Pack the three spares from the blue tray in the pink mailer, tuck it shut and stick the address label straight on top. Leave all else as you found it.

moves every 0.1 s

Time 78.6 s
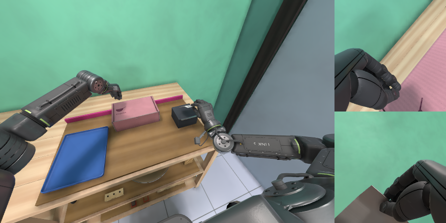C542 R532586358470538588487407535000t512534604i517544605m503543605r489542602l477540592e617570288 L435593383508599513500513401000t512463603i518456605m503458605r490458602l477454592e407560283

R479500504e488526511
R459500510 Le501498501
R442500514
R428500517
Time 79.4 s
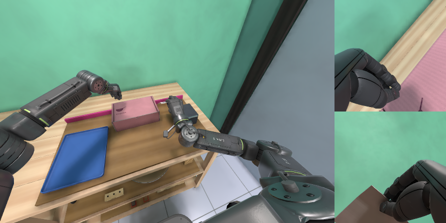C542 R499587367470538588488407536000t512534604i517544605m503543605r489542602l477540592e589600303 L435593383507599513500513401000t512462603i518455605m503457605r490458602l477454592e407559283

R416499518e416522528
R417500518e416514523 Lt501499499
R418501517e417507519
R424503516e424502513
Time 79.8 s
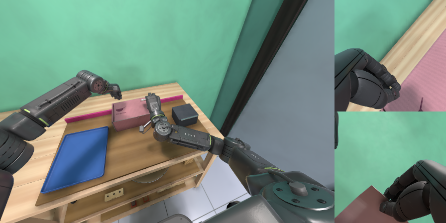C542 R473588373470538588487407535000t512534604i517544605m503543605r489542602l477540592e563606311 L435593383508599513500513401000t512463603i518456605m503457605r490458602l477454592e407559283

R434507513e433500507 L500500499
R453515507e453501501 L501501500
R472522501 L502504502
R488526495 L505509506
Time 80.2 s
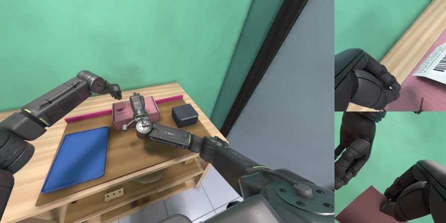C542 R456591376470538588487407535000t512534604i517544605m503543605r489542602l477540592e547606312 L435593383508599513500513401000t512463603i518456605m503458605r490458602l477454592e408559283

R498525491 L507514509500501500500
R502520491 L507515510i500502500
R503515492 L506513508t500499500
hold
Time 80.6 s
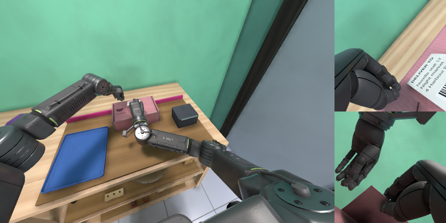C542 R456598374469538587487407535000t512534604i517544605m503543605r489542602l477540592e546609310 L437598386508599513499513401000t512463603i518456606m503458605r490458602l477454592e411561285

hold
R501501498 L501500500
hold
hold
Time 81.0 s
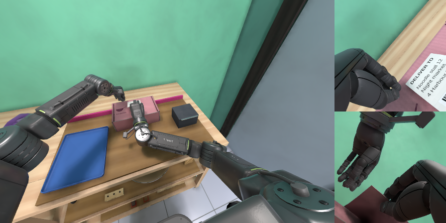C542 R456599373469538587487407535000t512534604i517544605m503543605r489542602l477540592e547609309 L437599387508599513499513401000t512463603i518456606m503458605r490458602l477454592e413562286

hold
Lt501498500i500503499
hold
R501499499
L501499499
hold
R501499499 Lm500501499
hold
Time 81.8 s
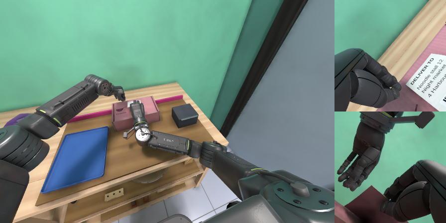C542 R456599373469538587487407535000t512534604i517544605m503543605r489542602l477540592e547609309 L437599387508599513499513401000t512463604i519456606m503458605r490458602l477454592e413562286

hold
L505499499
R501501499 L511500501
R501502498 L520501503
R501504497 L528503505
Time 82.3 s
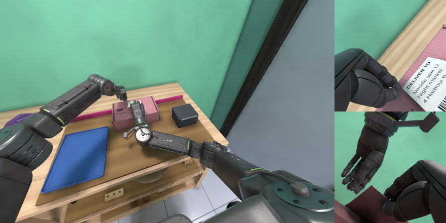C542 R456600373469538587487407535000t512534604i517544605m503543605r489542602l477540592e547610309 L441599388508599513499513401000t512463604i519456606m503458605r490458602l477454592e414562287

R502505497 L532506506
R501506497 L532510507
R501506497 L526514506
R501505497t499506498i500494498m501498499 L521517505
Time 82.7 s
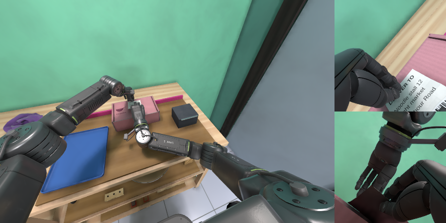C542 R456602373469538587487407535000t512534604i517544605m503543605r489542602l477540592e547610308 L450602391508599513499513401000t512463604i519456606m503458605r490458602l477454592e421563290

R501504497 L513517502
L508516501
L504512499
L502508499
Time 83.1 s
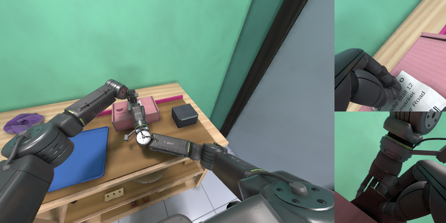C542 R457603372469538588487407535000t512534604i517543605m504544605r489542602l477540592e547611308 L452606392508599513499513401000t512462603i519456606m503458604r490458602l477454592e424565291

Lt501495498i499504498m501502500l500501500
Li499505498
L501507499
Lm500501500
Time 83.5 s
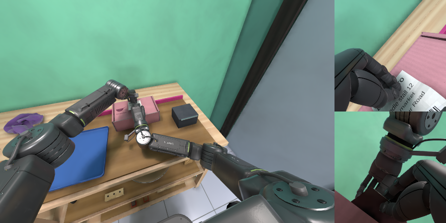C542 R457603373469538587487407535000t512534604i517543605m504544605r489542602l477540592e547611308 L452607392508599514499514401000t512462603i518456606m504459604r490458602l477455592e425566291

Ll500501500
hold
Rt500505499i500496499m500498500
Rt500502500i500499500m500499500
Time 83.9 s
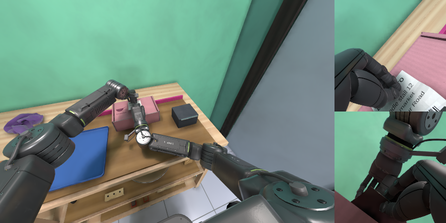C542 R456603373469538588487407535000t512534604i518543606m504544606r489542602l477540592e547611309 L452607392508599514499514401000t512462603i518456606m503458604r490458602l477456592e425566291

Rt500499500i500501500m500501500r500501500l500501500
Rr500502500l500502500
Rt500498499i500504500m500502499r500503500l500503500
Rt500498500i500504500m500503500r500503500l500503500
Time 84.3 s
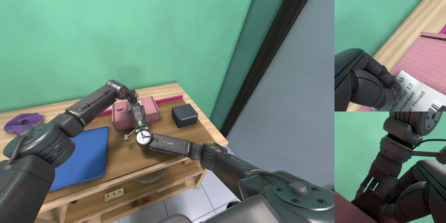C542 R456603373469538587487407535000t512531604i517543606m504545605r489545602l477542592e547611309 L452607392508599514499514401000t512462603i518456606m503458604r490458602l477456592e425566292

Rt500494500i500510500m500507500r500507500l500505500
Rt500493500i500511500m500507500r500508500l499512500
Rt501493500i500510500l500508500
Rt501495499i500504499l500506500
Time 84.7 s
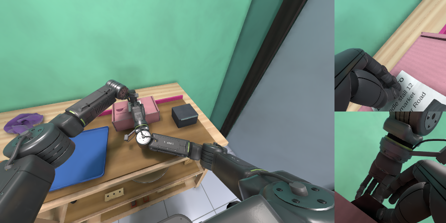C542 R456603373469538587487407535016t512524604i517553606m504552605r489552602l477552592e547611309 L452607392508599514499514401000t512462603i518456606m503458604r490458602l477456592e425566292

Rl500503500
hold
Rt501500500l500502500
R501499498
R501500497t501502500
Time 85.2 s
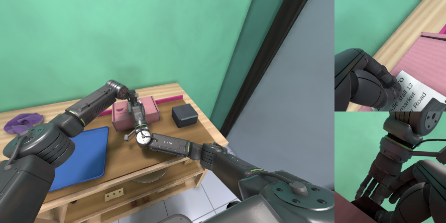C542 R456603373469538588487407535019t513521604i517553605m504553605r489553602l477555592e547611309 L452607392508599514499514401000t512462603i518456606m503458604r490458602l477456592e425566292

R501500497t501502500
R501500497t500503500
R501499496
R502499497t500503500
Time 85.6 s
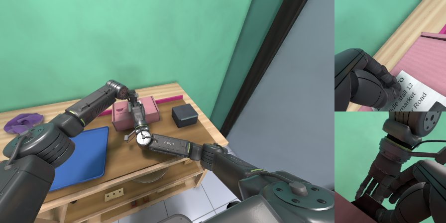C542 R457603372469538588487407535016t513524604i517553605m504553605r489553602l477555592e547611308 L452607392508599514499514401000t512462603i518456606m503458604r490458602l477456592e425566292

hold
R502500498
R501500498
R501500497
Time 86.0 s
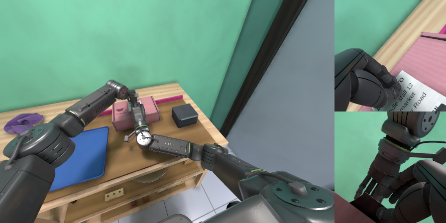C542 R457603371469538587487407535014t513526604i517553605m504553605r489553602l477555592e548611308 L452607392508599514499514401000t512462603i518456606m503458604r490458602l477456592e425566292

R501500497
R502500497
R502500496
R502499496
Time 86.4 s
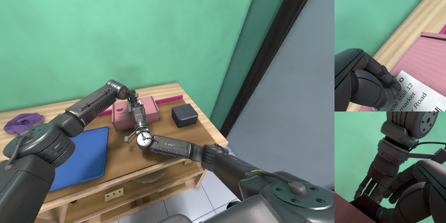C542 R457603370469538587487407535014t513526604i517553605m504553605r489553602l477555592e548612308 L452607392508599514499514401000t512462603i518456606m503458604r490458602l477456592e425566292

R502499495
R502499494
R502499493
R503499493e504500501
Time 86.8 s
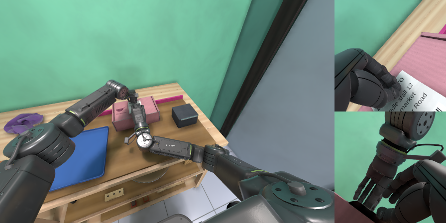C542 R458602368470538587487407535014t513526604i517553605m504553605r489553602l477555592e549612307 L452607392508599514499514401000t512462603i518456606m503458604r490458602l477456592e425566292

R502499494 Le502499502
hold
hold
hold
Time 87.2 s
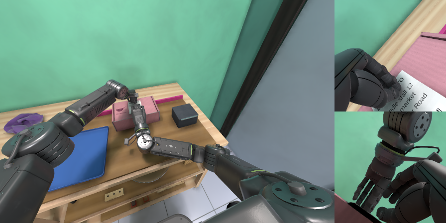C542 R458602367469538587487407535014t513526604i517553605m504553605r489553602l477555592e550612308 L452606392508599514499514401000t512462603i518456606m503458604r490458602l477456592e425565292

hold
hold
hold
hold
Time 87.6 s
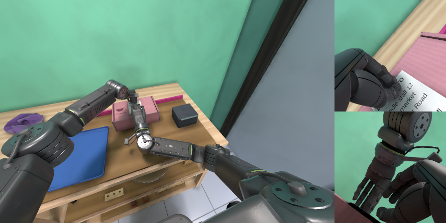C542 R458602367469538587487407535014t513526604i517553605m504553605r489553602l477555592e550612308 L452606392508599514499514401000t512462603i518456606m503458604r490458602l477456592e425564292

R500501501
hold
hold
hold
R503501492500500501500
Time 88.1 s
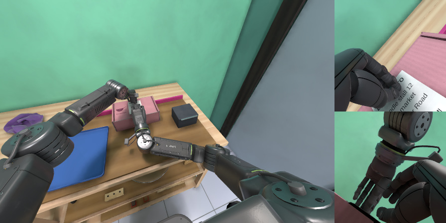C542 R458602367469538587487407535014t513526604i517553605m504553605r489553602l477555592e550612308 L452606392508599514499514401000t512462603i518456606m503458604r490458602l477456592e425564292

R506502484
R509505476498500500500
R510510473495500499500
R509517477489500496500
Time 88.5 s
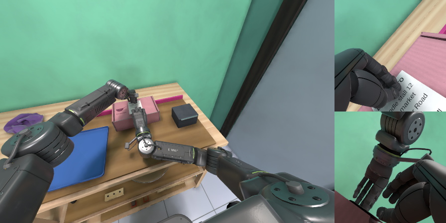C542 R460604361469539587487408537014t513526604i517553605m504553605r489553602l477555592e552614305 L452606392508599514499514401000t512462603i518456606m503458604r490458602l477456592e425564292

R506524484485500495500
R503526493484500494500e503503496
R500527500486500495500e500500499
R498521506 L501505500
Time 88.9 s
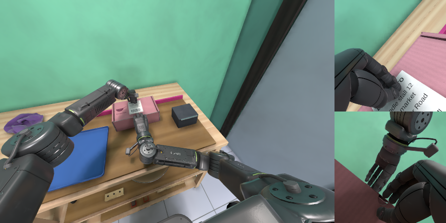C542 R462612358472553580483415550014t513526604i517553605m504553605r489553602l477555592e554616303 L452607392508599514499514401000t512462603i518456606m503458604r490458602l477456592e425565292

R497516509495500498500 L501504500
R497509507 L503503497
L505504493
L507504485
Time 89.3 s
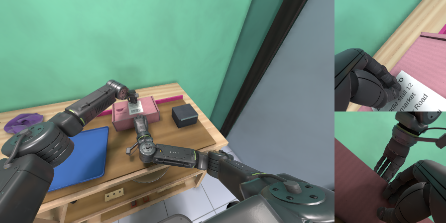C542 R461616359473557578481418554013t513526604i517552605m504552604r489553602l477555592e553616303 L453607392508599513499513401000t512462603i518456606m503458604r490458602l477456592e424565291

L508504479r500501500l500501500
Ri501501501m500501501 L509504473
L510504470
Rm499502501 L511504468
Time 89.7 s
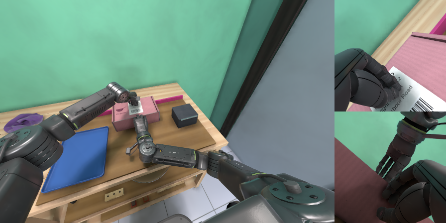C542 R461616359473557578481418554013t513526604i518552605m504552605r489553602l477555592e553616303 L455607385507599514499514401000t512461603i518456606m503457604r490459602l477457592e417565289

Rm499502501 L511505467499500500500
L509504468
Ri500502501 L505504469
Rm500503502 L495504475
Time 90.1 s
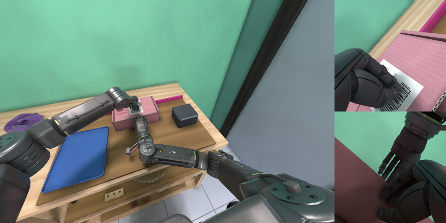C542 R461616359473557577481418554013t513526604i518551605m503552605r489553602l477555592e553616303 L458607376507599514499514401000t512462603i518456606m503457604r490459602l477457592e411566285

L485503483
Ri500503500 L480503498e490498494
Rm500503501 L479503513
R500500502 L482502525
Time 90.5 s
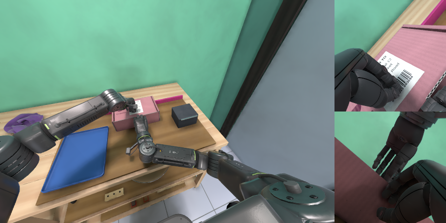C542 R461616360473557577481418554014t513526604i518553605m503552606r489553602l477555592e553616303 L454607374507599513499514401000t512462603i518456606m504459604r490459602l477457592e407566283

Rm500503501 L484502532
L485502536
L486502537
L489502536
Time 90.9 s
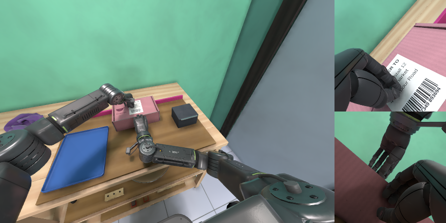C542 R461616360473557577481418554014t513526604i518553605m503552605r489553602l477555592e553616303 L449607384508599513499513401000t512462603i518456606m504459604r490459602l477457592e413565287

L495503533
Rm499504501 L507503527
Ri499502501 L519503520
L528504514
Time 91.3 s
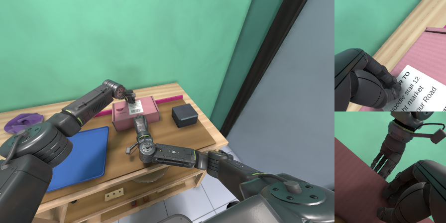C542 R461616360473557577481418554014t513526604i518553605m503552605r489553602l477555592e553616303 L450606393508599513499513401000t512462603i518457606m504459604r490459602l477457592e425565292

Rm500504501 L532504509
Ri500502501 L528504496
L523504483e486500497
L519504471e469500491
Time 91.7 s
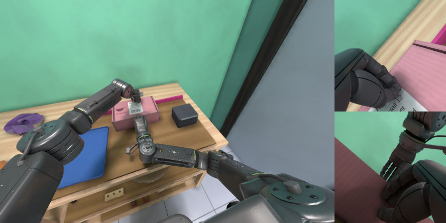C542 R461616359472557577481418554014t513526604i517552605m503552605r489553602l477555592e553616303 L458606393507599513499513401000t512462603i518456606m503459604r490459602l477457592e430564293

L515504464e464499488
Ri501503501 L514504461
Rm500504502 L513504461
L512504463
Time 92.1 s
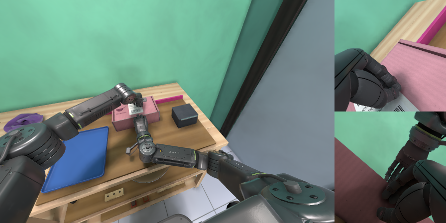C542 R461616359473557577481418554013t513526604i518552606m503552605r489553602l477555592e553616303 L463607383507599514499514401000t512462603i518456606m503458604r490459602l477457592e419564289

Ri501504500 L510504468
L507504478
L504503487i499504498
hold
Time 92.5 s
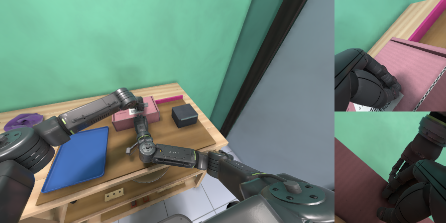C542 R461616359473557577481418554014t513526604i518553605m504552605r489553602l477555592e553616303 L465607375507599514499514401000t512462603i518456606m503458604r490459602l477457592e414565287

Ri500503501
Rm500505501 L500503498
hold
R500500501 Lt501499500i499503499m500501500r500499500
R502499497i499503501m499504502 L500498498
R505497491t500496501i499507501m499508502r500504500l500504500 L498493498t501499500m500500501l500499500
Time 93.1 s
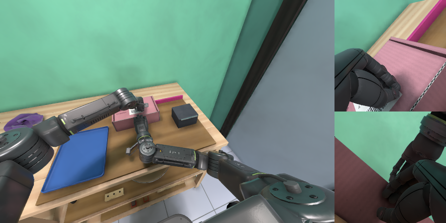C542 R461616359473557577481418554016t513526604i518554606m503554606r489553602l477555592e553616303 L466607374507599513499513401000t512462603i518455606m503458604r490458602l477457592e414565287

R514490484499499501500t500491500i499513500m499515501r500510500l500509500 L491483495t500511502i501491502m500489503r499488503l498490502
R526482479498498501500t500486500i500516499m500517499r500511501l500511500 L481474490t500532503i501471502m499472504r499473504l497472501
R543472480496496502500t500483500i500515499m501515498r500514501l500517500e547491501 L465469482t500543500i502459499m500456500r498456500l500462496e468483482
R557464484495495502500t500481500i501514500m501513499r500515501l500515499e562481504 L450468475t501538498i499465497r501464498l501471494e458483472
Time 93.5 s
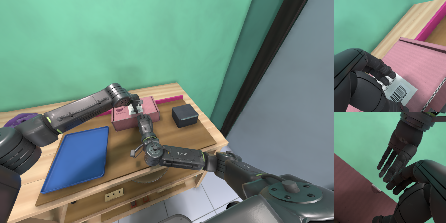C542 R470610353470559575481419556049t513510605i517572605m503573605r489567603l477572592e560616301 L459600371507599513499513401059t512495606i519423607m503424608r488425606l474425592e409562284

R566458489494493503500t500481500i500515500m500514500r500516500l500514496e573470505 L438470470l502485495e452484464
R568456492493493503500t500482498i500515499m500515500r500520499l500512494e576462502 L433471468m500492498r501491497l502491495e451486458
R559462493494494503500e567461499 L431472467m500497499
R546470494496495502500l499508496 L434473468
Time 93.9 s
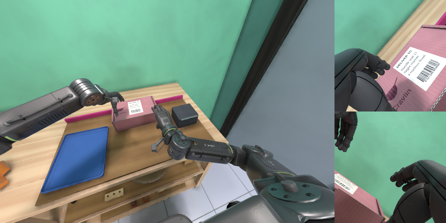C542 R489598351463563568479423560081t513491603i517589604m503589605r489588602l477583588e582606302 L439591362507599513499514401080t513510603i517411604m503411605r489410602l477415587e394557272

R528481496 L444477473
R515490498t500499500l499504498 L457483479
R506496499499500500500 L474489487
L486494493
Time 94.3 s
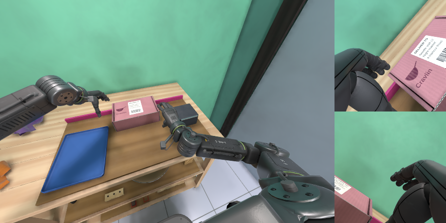C542 R494595351461564567478423561081t513489603i517589604m503590605r489590602l476587586e591600302 L426586356508599513499513401080t513510603i517411604m503411605r489410602l477415587e386555262

hold
hold
hold
hold
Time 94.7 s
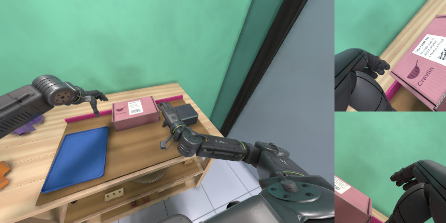C542 R494595350461564567479424561081t513489603i517589604m503590605r489590602l476588586e591600302 L425586356508599513499513401080t513510603i517411604m503411605r489410602l477415587e385555261

hold
hold
R500499498 L501500499
hold
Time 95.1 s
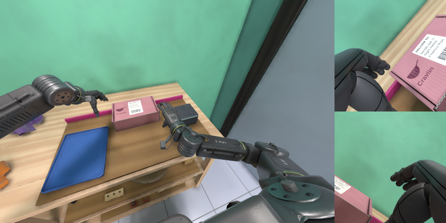C542 R494595350461564567479424561081t513489603i517589604m503590605r489590602l476588586e591600302 L425586356508599513499513401080t513510603i517411604m503411605r489410602l477415587e385555261

hold
L500500499
hold
hold
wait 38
done
